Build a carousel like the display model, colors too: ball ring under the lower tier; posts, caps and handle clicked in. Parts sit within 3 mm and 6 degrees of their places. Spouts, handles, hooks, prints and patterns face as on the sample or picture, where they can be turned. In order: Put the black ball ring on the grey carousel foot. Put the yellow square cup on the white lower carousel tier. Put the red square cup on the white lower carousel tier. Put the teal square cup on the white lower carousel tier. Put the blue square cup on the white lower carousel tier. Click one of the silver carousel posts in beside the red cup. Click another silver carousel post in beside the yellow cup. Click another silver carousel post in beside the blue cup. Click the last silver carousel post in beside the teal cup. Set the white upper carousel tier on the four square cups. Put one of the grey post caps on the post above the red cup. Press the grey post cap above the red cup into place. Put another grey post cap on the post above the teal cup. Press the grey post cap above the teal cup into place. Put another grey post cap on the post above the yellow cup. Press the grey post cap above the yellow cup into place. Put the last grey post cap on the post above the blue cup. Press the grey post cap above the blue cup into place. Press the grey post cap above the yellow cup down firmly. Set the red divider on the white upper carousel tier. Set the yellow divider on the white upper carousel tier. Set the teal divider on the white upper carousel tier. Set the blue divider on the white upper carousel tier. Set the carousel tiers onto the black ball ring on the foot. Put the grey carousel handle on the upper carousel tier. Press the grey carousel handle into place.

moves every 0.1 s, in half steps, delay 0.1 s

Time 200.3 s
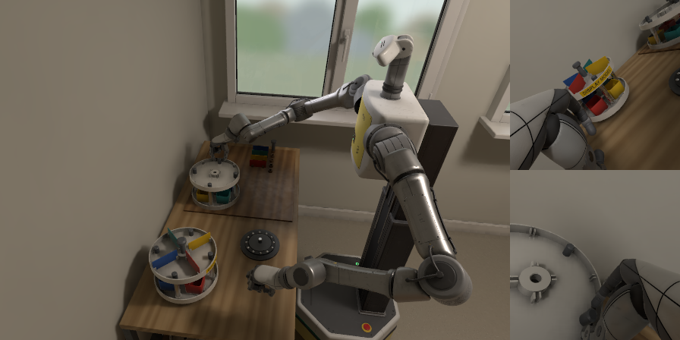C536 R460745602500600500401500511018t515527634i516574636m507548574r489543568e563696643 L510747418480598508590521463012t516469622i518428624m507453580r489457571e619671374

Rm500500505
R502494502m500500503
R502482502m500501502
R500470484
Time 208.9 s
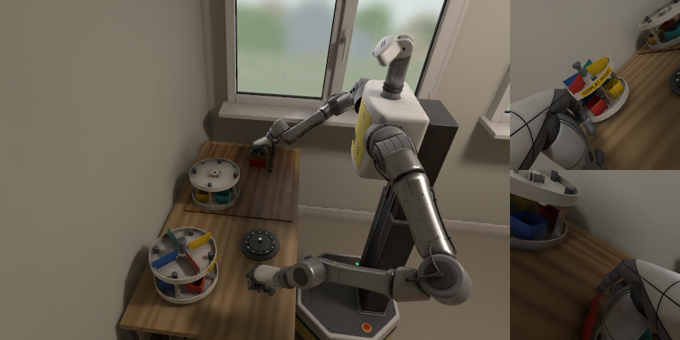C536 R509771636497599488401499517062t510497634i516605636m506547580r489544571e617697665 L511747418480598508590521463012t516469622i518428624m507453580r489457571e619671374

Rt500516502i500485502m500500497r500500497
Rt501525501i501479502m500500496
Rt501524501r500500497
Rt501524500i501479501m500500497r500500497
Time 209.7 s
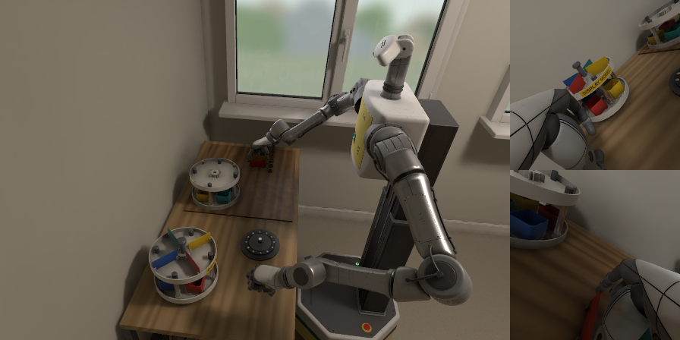C536 R509771636497599488401499517060t510499634i517602636m507547573r489544565e617696666 L510747418480598508590521463012t516469622i518428624m507453580r489457571e619672374

R493450495500502502500t500523501m500500497r500501497
R484452488500506500500t500523501m500500497
R462452470500514500500t500523501m500501497r500501498e459506493
R442450454500522500500t500523501e437524477
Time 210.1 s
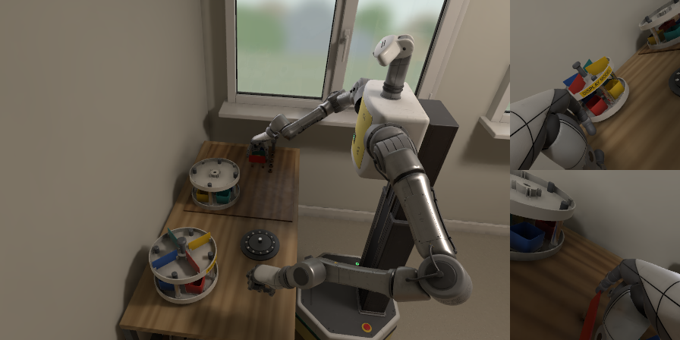C536 R507761634496599488402499520060t510499634i517602636m507547570r489545562e613694667 L511747418480598507590521463012t516469622i518428624m507453580r489457571e619672374

R433448447500526500500t500523501m500501499r500502499e423534465
R431446446500526500500t500523501e417532457
R431446446500526500500t500523501e410528452
R433446445502526500500t501523501e405524449
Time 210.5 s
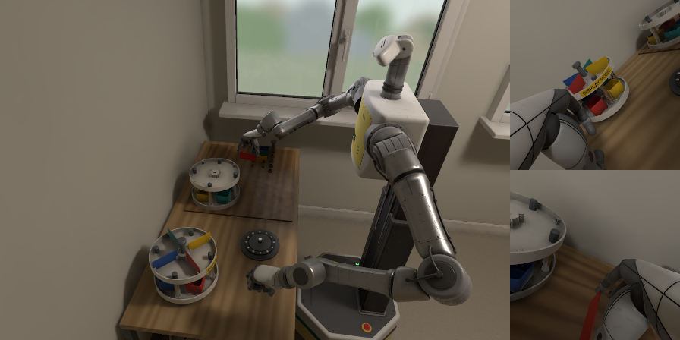C536 R492750623494599488408499538060t510499634i517602636m507548568r489547560e596700659 L510747418481598507590521463012t516469622i518428624m507453580r489457571e619671374

R433446445502526500500t501523501e403518445
R431448446500526500500t501523501e402510439
R431448448500526502500t501523501e404502435
R431450448502526502500t501523501
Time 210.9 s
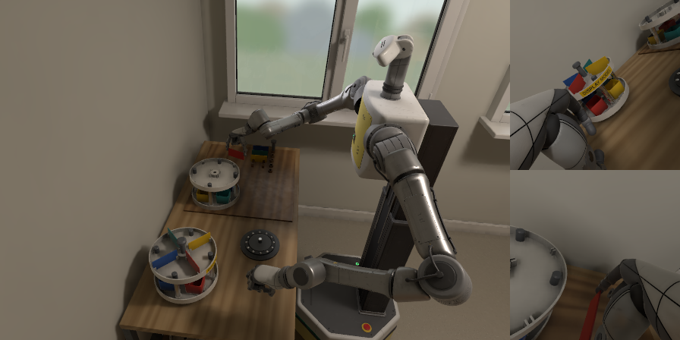C536 R476739612492599490417499556060t510499634i517602636m507548568r489547560e575703646 L510747418481598507590521463012t516469622i518428624m507453580r489457571e619671374

R429462444500528500500t501523501
R425476440500530500500t501523501
R425490440500530502500t501523501
R425502440500528502500t501523501
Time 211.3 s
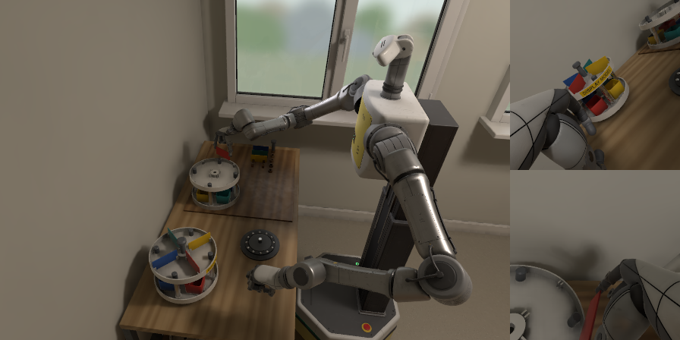C536 R460732599490599492431499572060t510499634i517602636m507548568r489547560e556701628 L510747418480598507590521463012t516469622i518428624m507453580r489457571e619671374

R436508449502526502500t501523501e431476411
R451510461502520502500t501523501
R474512481500510502500t501523501
R494514497t501523501
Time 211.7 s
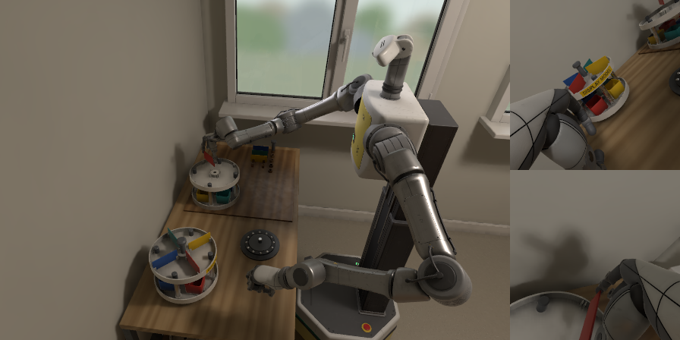C536 R447734589489599495444498583060t510499634i517602636m507548568r489547560e545698613 L510747418481598508590521463012t516469622i518428624m507453580r489457571e619671374

R502510504t501523501i500479501
Rt501523501
Rt501523501
Rt501523501
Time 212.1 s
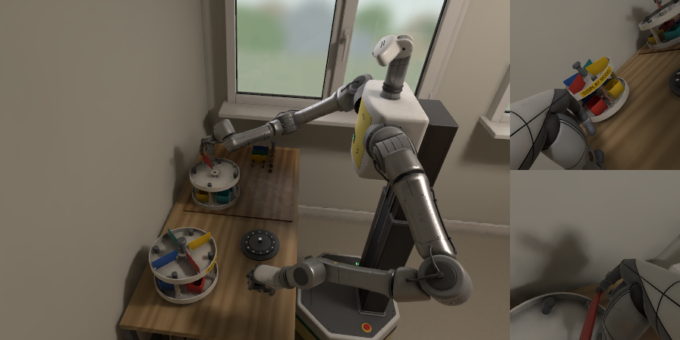C536 R447736589488599494444498583060t510499634i517602636m507548568r489547560e545698613 L511747418480598508590521463012t516469622i518428624m507453580r489457571e619671374

Rt501523501
R504500502500502498500t501523501
R504504502t501523501
R502506502t501523501
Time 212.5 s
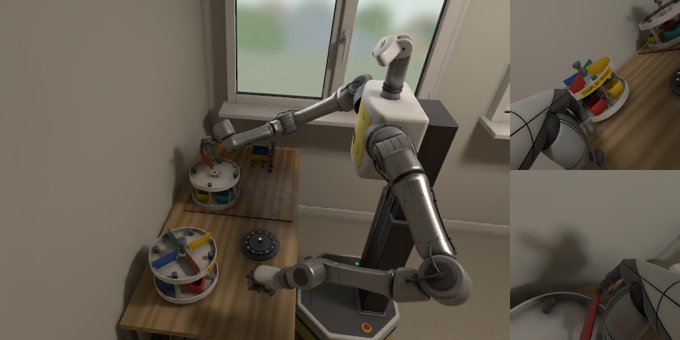C536 R447736589489599494445499583060t510499634i516602636m507548568r489547560e545698612 L510747418480598508590521463012t516469622i518428624m507453580r489457571e619671374

R502506502t501523501
R500504504t501523501
R496502504t501523501
R495502507t501523501
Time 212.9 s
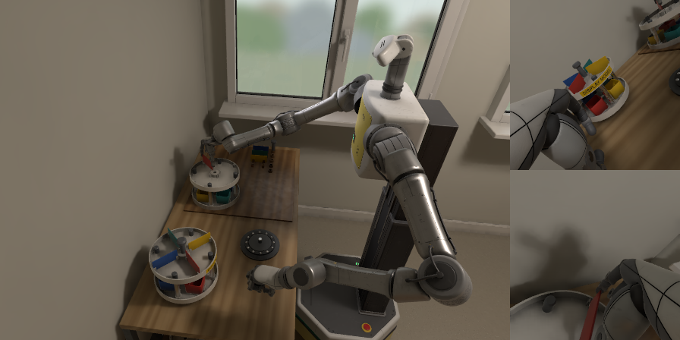C536 R447737589489599494445499583060t510499634i516602636m507548568r489547560e545698612 L511747418480598508590521463012t516469622i518428624m507453580r489457571e619671374

R495502507t501523501
R499502506t501523501
R502504504t501523501
Rt501523501
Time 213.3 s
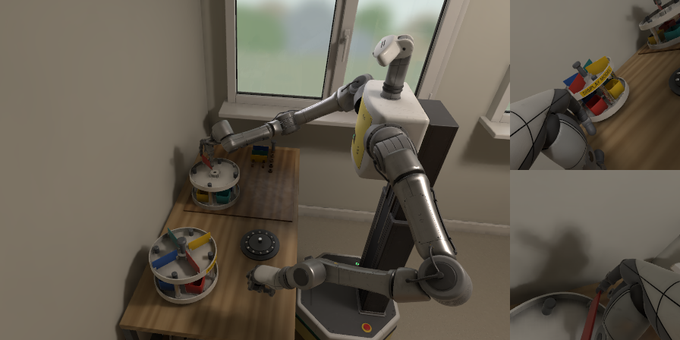C536 R446738590490599494445499583060t510499634i516602636m507548568r489547560e545698612 L510747418481598508590521463012t516469622i518428624m507453580r489457571e619672374

Rt501523501
Rt501523501
Rt501523501
R502500502t500518501i500485501
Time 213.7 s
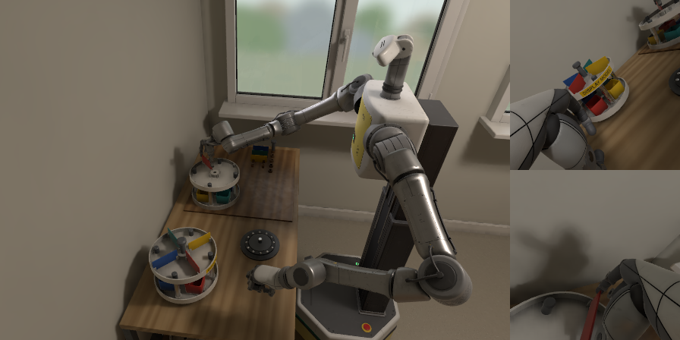C536 R446738590489599494445499583060t510499634i516602636m507548568r489547560e545698612 L510747418480598508590521463012t516469622i518428624m507453580r489457571e619671374

R502506504t500506501i500495501
R504514504t500499500i500501500
R504514502
R502508502t500499500
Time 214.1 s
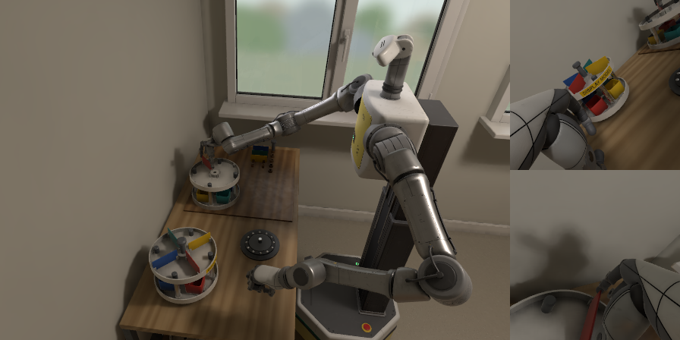C536 R446741590489599494445499583063t510497634i516604636m507548568r489547560e546699611 L510747418480598508590521463012t516469622i518428624m507453580r489457571e619671374

Ri500500501
Rt500498500i500502500
Rt499494499i500507498m500499503r500499503
Rt499493499i500507498m500499507r500497507
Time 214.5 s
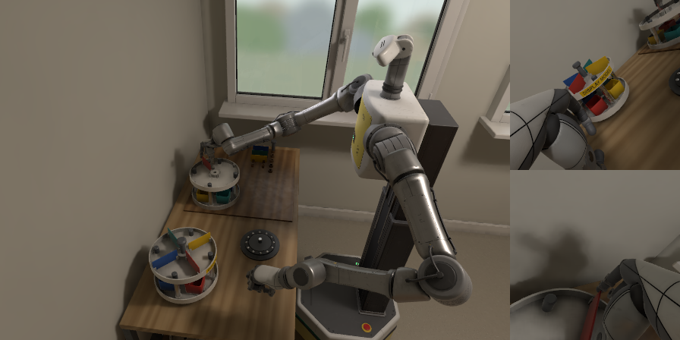C536 R446741590489599495445499583067t509493633i516605636m507548569r489547561e546699611 L510747418480598508590521463012t516469622i518428624m507453580r489457571e619671374

Ri500510497m500498508r500497507
Rt500499500i500506498m500500507r500498507
Ri500501500m500500505
Rr500500503
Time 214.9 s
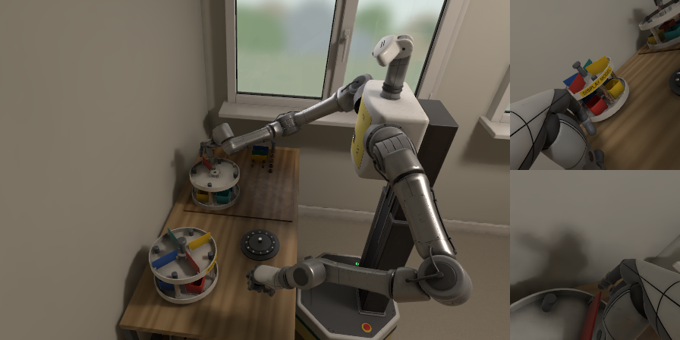C536 R446741590489599494445499583075t509489633i516613634m507547578r489544570e546699611 L510747418480598508590521463012t516469622i518428624m507453580r489457571e619671374

R502494502t500501500m500500502
R504474502r500500501
R507456505500498500500
R525464523500492500500
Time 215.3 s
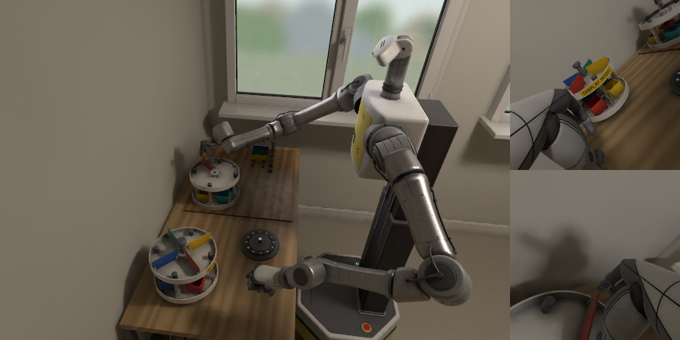C536 R446736590489599495444499583072t509490633i516611635m507547580r489544571e545698613 L510747418480598508590521463012t516469622i518428624m507453580r489457571e619671374

R545484541500484500500e536510564
R563506559500478500500e558518586
R572520568500474500500
R577526572498474498500
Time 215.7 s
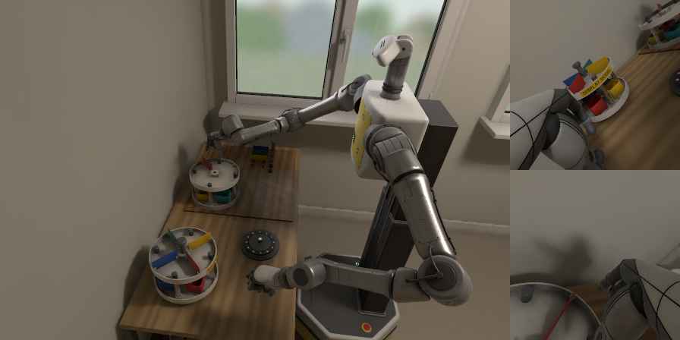C536 R458736601490599493433498574073t509490633i516611635m507547580r489544571e557702629 L511747418480598508590521463012t516469622i518428624m507453580r489457571e619671374

R577526570498474498500
R577528570500472500500
R576532568500472500500e592494582
R575534570498474500500e591486576
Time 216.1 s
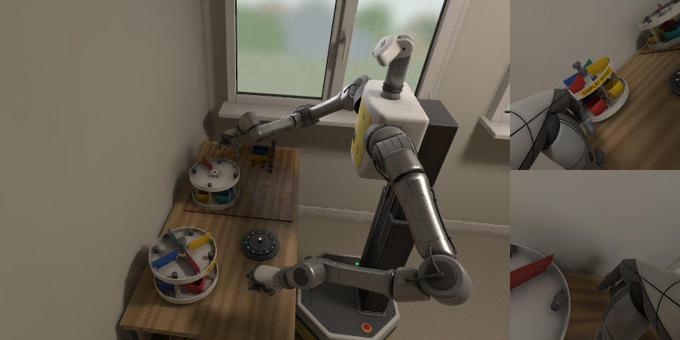C536 R474743615492599492419498559073t509490633i516611635m507547580r489544571e578703647 L511747418480598508590521463012t516469622i518428624m507453580r489457571e619671374

R573534570498474500500e592480568
R574536568500474500500e592474562
R574534568500474500500
R574534568498474500500
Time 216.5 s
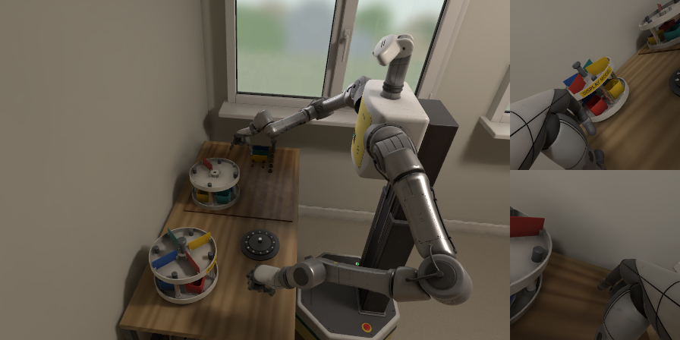C536 R488750628493599490410498544073t509490633i516611635m507547580r489544571e593700658 L511747418480598508590521463012t516469622i518428624m507453580r489457571e619671374

R572534566498474500500
R574536566500474500500
R570536564500476500500
R559538554498480500500
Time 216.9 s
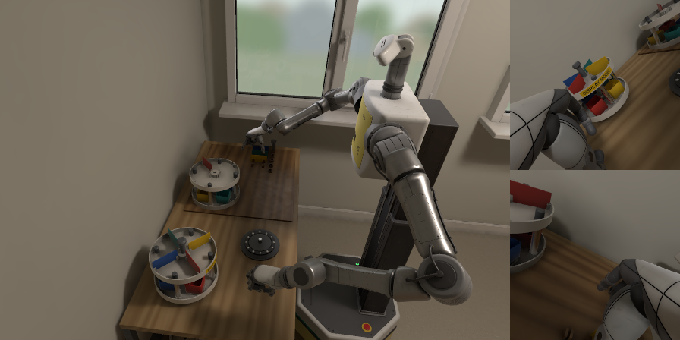C536 R505758643495599489403498524073t509490633i516611635m507547580r489544571e615689670 L511747418480598508590521463012t516469622i518428624m507453580r489457571e619671374

R543538539498486500500
R523532522500492500500
R509520507
R502510500
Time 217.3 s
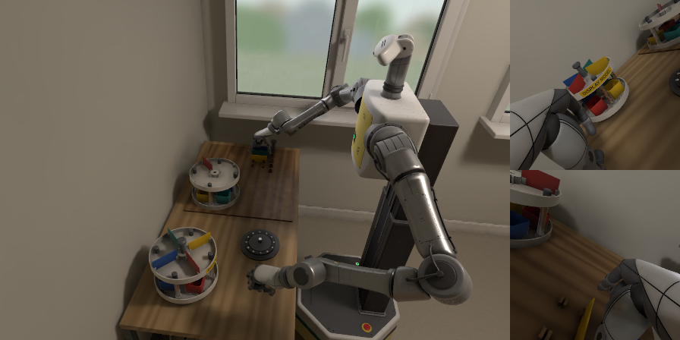C536 R511765649496599488401498516073t509490633i516611635m507547580r489544571e619687671 L511747418480598508590521463012t516469622i518428624m507453580r489457571e619671374

hold
hold
hold
R502512500t501507501i500496501
R500524500500502500500t501508501i500495501
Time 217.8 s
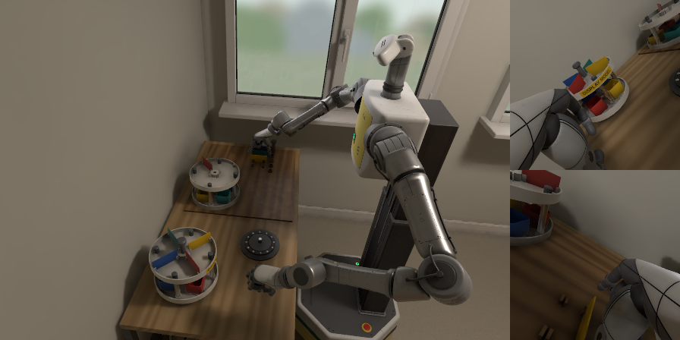C536 R511766649496599488401498517072t509490633i516611635m507547580r489544571e619688670 L511747418480598508590521463012t516469622i518428624m507453580r489457571e619671375

R500526500i500496500
R502520500t501505500i500501499
R502512500t500506501i500502500
R502508500t500515502i500493501m500500497r500500497
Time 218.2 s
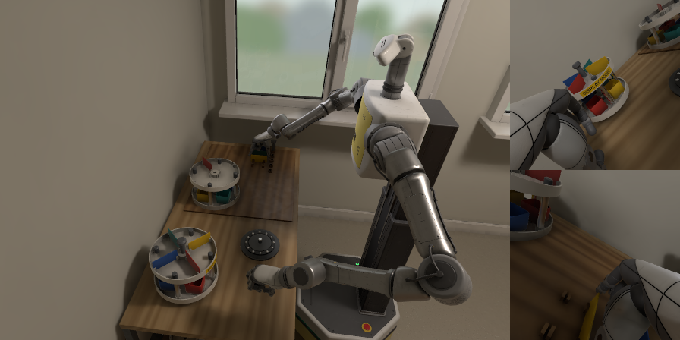C536 R511771649496599488402498517064t510496633i517604637m507547580r489544571e619691669 L511747418480598508590521463012t516469622i518428624m507453580r489457571e619671375

Rt500523502i500482502
Rt500521501i500479503m500500496r500500497
Rt500522500i500478502m500500497r500500497
Rt500522500m500500497r500500497
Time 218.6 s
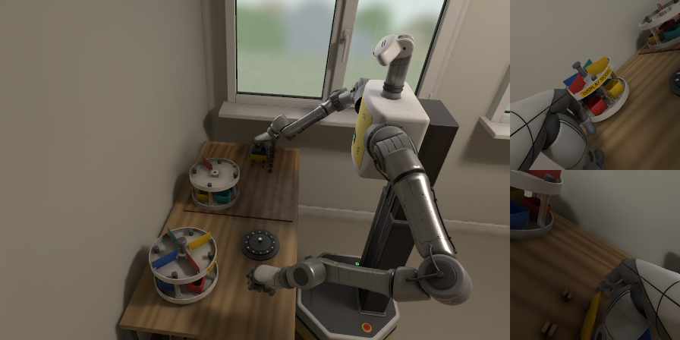C536 R511771649496599488402498517060t510499634i516604636m507547576r489544568e619692669 L511747418480598508590521463012t516469622i518428624m507453580r489457571e619671375

Rt500522500i501478502m500500497r500500497
Rt500524500i501481502m500500497r500501497
R502496500t500524501m500500497r500501497
R502476500t500524501m500500497r500501497
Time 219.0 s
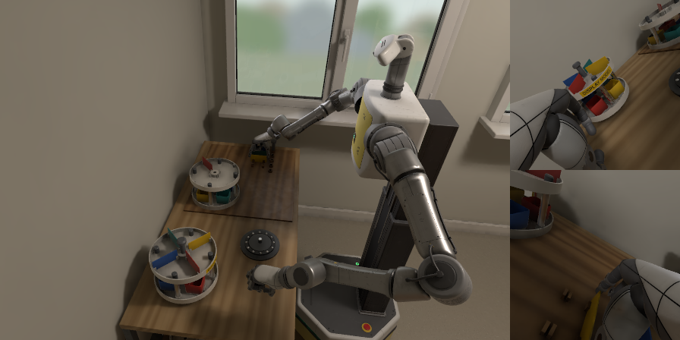C536 R511771649496599488402498517060t510499634i517602637m507547573r489544565e619692669 L511747418480598508590521463012t516469622i518428624m507453580r489457571e619671374

R502456498t500523501i500480502m500500497r500501497
R495448493500498500500t500523500m500501498
R486452482500494500500t500523500m500501498r500501499e478466517
R467450460500488500500t500523500m500501499r500501499
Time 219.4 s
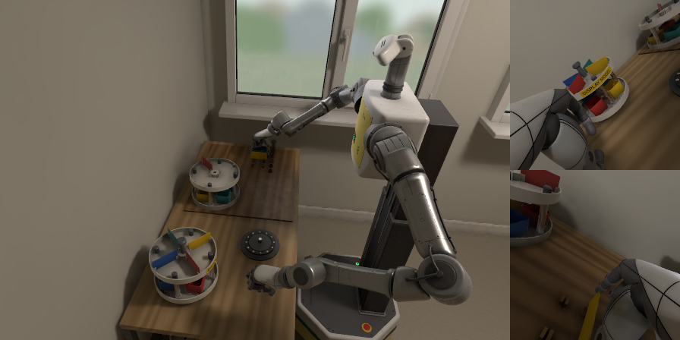C536 R510763647496599488401498516060t510499634i517603637m507547569r489545561e618686672 L511747418480598508590521463012t516469622i518428624m507453580r489457571e619672374

R450446437500484500500t500523500
R441442426500480500500t500523501
R441442424500480500500t500523501
R443442426500480500500t500523501
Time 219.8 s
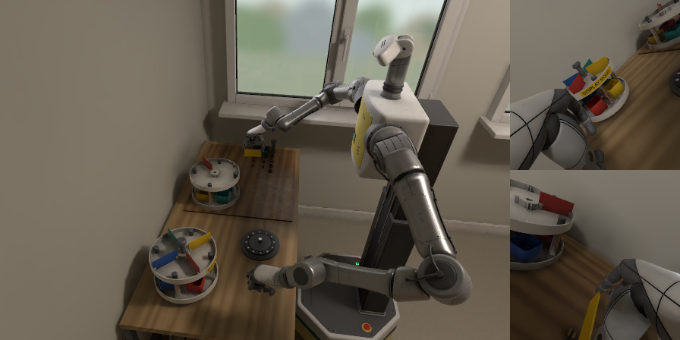C536 R499752634498599488400498504060t510499634i517603637m507548568r489546560e604683672 L510747418481598507590521463012t516469622i518428624m507453580r489457571e619672374

R443440426498480500500t500523500
R443442426498480500500t500523500
R443444426500480500500t500523500
R441446424500480500500t500523500
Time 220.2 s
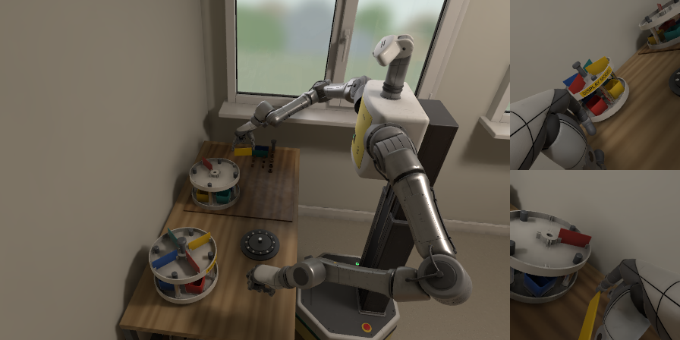C536 R486740618500599488401498489060t510499634i517603637m507548568r489546560e588680668 L511747418480598507590521463012t516469622i518428624m507453580r489457571e619672374

R441450424500480500500t500523500
R439458423500478500500t500523500
R436466421498478500500t500523501
R434472417498478500500t500523501
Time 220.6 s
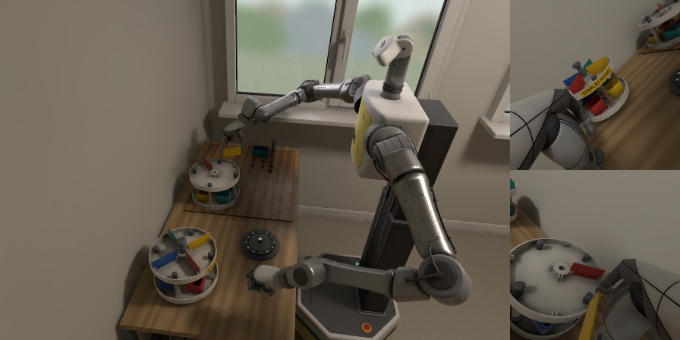C536 R473731602502599488404499474060t510499634i517603637m507548568r489546560e570678660 L510747418480598507590521463012t516469622i518428624m507453580r489457571e619671374

R436476417500478502500t500523501
R436484417500478502500t500523500
R436494417500478502500t500523500e421488427
R436506419500478502500t500523500
